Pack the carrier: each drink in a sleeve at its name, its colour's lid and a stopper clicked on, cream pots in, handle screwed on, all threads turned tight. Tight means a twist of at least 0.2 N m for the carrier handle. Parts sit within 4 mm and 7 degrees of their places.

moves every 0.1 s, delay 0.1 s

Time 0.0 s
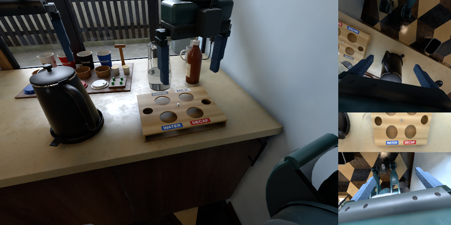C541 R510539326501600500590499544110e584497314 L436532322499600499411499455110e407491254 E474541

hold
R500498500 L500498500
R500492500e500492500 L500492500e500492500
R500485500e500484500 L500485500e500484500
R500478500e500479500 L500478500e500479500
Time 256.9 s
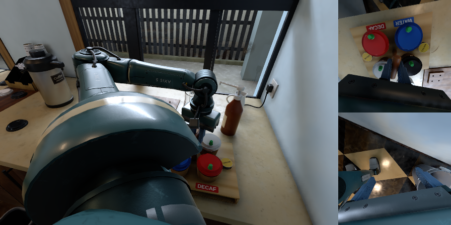C536 R545735152500600500535500406110e543605137 L523602348499600500422499563017e448538352 E570536

hold
L500500501500500500540
L500500501500500500540
L500500501500500500540
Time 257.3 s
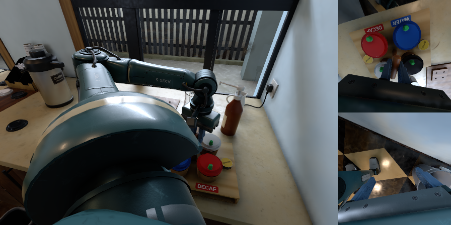C536 R545735151500600500535500406110e543605137 L523602348499600500423499564025e448538352 E570536

L500500501500500500540
L500500500500500500534
hold
hold
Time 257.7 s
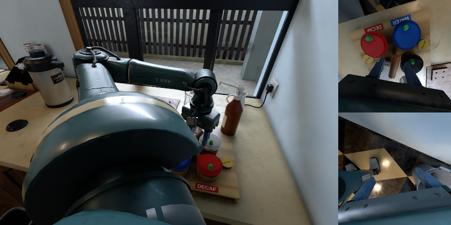C536 R545735151500600500535500406110e543605137 L523602348499600500423499564066e448538352 E570536

hold
L500500500500499500500
L500500500500490500500
L500500500500479500500
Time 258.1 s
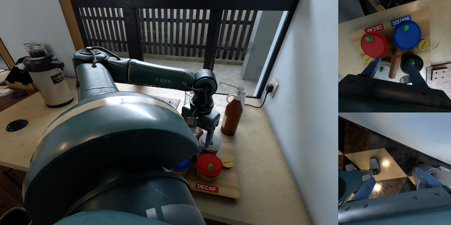C536 R545735151500600500535500406110e543605137 L523602348499600500422499563073e448538352 E570536

L500500500500465500500
L500500500500453500500
L501500500500447500500
L500500500500445500500
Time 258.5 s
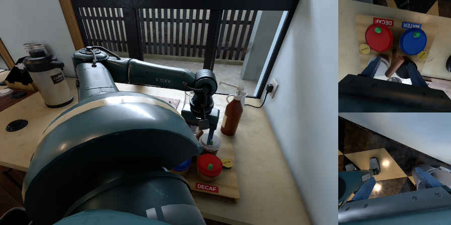C536 R545735152500600500535500406110e543605137 L523602348499600500401499512073e449538352 E570536

L500500500500446500500
L500500500500446499500e499504500
L500500500500446499500
L500500500500446500500
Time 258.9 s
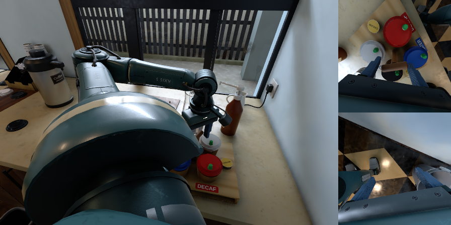C536 R545735151500600500535500406110e543605137 L523602348500600500422500437073e448538352 E570536

L500500500500446500500
L500500500500446500500
L500500500500446500500
L500500500500446500500
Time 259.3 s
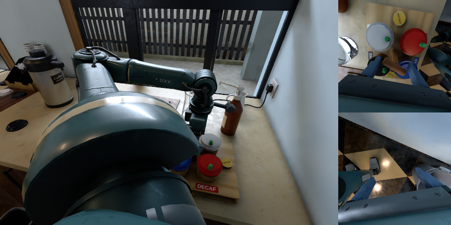C536 R545735151500600500535500406110e543605137 L523602348500600500500500400073e448538352 E570536

L500500500500446500500
L500500500499446500500
L500500500500445500500e499504501
L500500500500446500500
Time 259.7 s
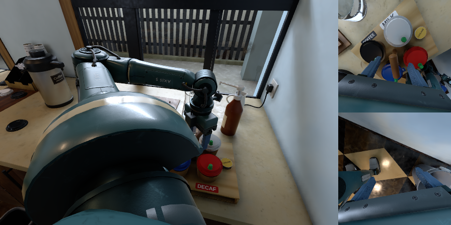C536 R545735152500600500535500406110e543605137 L523602348499600500571500430073e448538352 E570536

L500500500500446500500
L500500500500446500500
L500500500500446500500
L500500500500446500500
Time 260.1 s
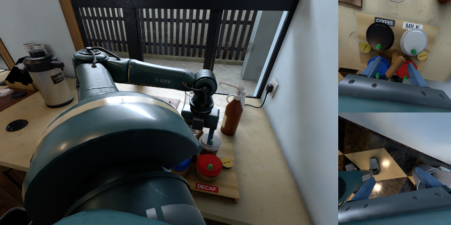C536 R545735151500600500535500406110e543605137 L523602348500600500600500491073e448538352 E570536

L500500500500446500500
L500500500500448500500
L500500500499458500500
L500500500499471500500e499503500
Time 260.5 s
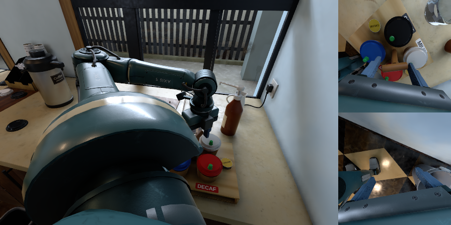C536 R545735152500600500535500406110e543605137 L523603348500600500578500562073e448537352 E570536

L500500500500484500500
hold
hold
L500500500500500500477
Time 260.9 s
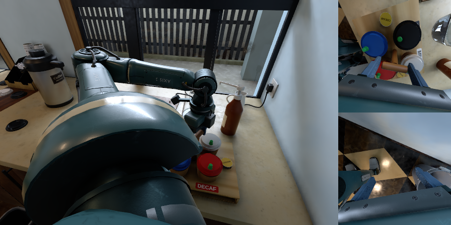C536 R545735151500600500535500406110e543605137 L523602348500600500564500577073e448538352 E570536

hold
hold
hold
hold
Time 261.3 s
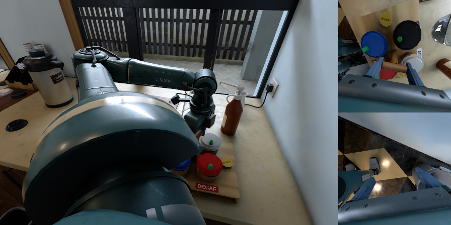C536 R545735151500600500535500406110e543605137 L523602348500600500564500577059e448538352 E570536

hold
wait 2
L500500500500510500500
L500500500500522500500
L500500500500537500500
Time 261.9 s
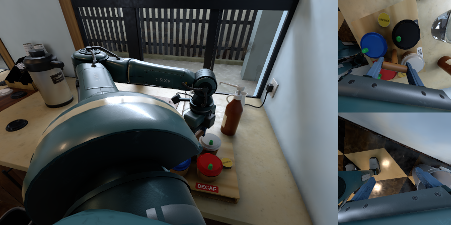C536 R545735151500600500535500406110e543605137 L523602348500600500579500561059e448538352 E570536

L500500500500548500500
L500500500500553500500
L500500500500554500500
L500500500500554500500e499503501
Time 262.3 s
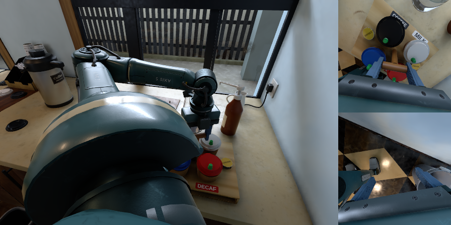C536 R545735151500600500535500406110e543605137 L523602348499600500599501489059e448537352 E570536

L499500500500554500500
L499500500500555500500
L499500500500554500500
L499500500500554500500
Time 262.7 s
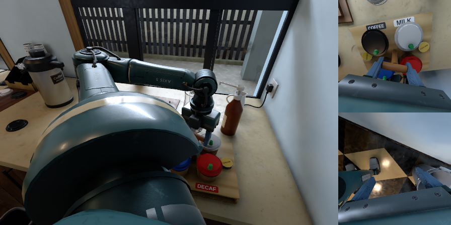C536 R545735152500600500535500406110e543605137 L523602348499600500570500428059e448538352 E570536

L499500500500555500500
L499500500500554500500
L499500500500554500500e498501500
L499500500500554499500
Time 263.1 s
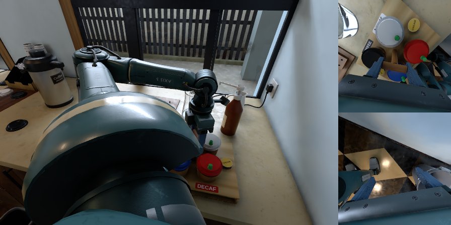C536 R545735152500600500535500406110e543605137 L523602348499600500498500400059e449538352 E570536

L499500500500554499500
L499500501500554500500
L499500501500554500500
L499500501500554500500e499501500
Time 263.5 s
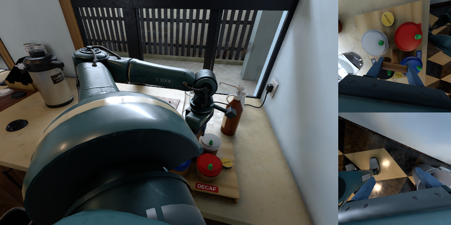C536 R545735152500600500535500406110e543605137 L523602348500600500427499431059e449537352 E570536

L499500501500555500500
L499500501500554500500
L499500501500554500500
L499500501500554500500
